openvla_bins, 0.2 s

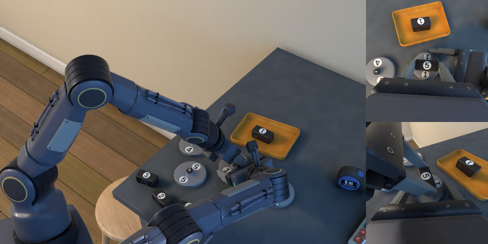R 147 121 1669, -32 -14 94, 89 -39 25, 89. L 137 91 1650, 48 36 80, 61 51 -60, 59. Camera 2162, -11 -70 -70

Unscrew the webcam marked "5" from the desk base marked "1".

128 128 128 128 128 128 170 128 129 128 126 108 107 109
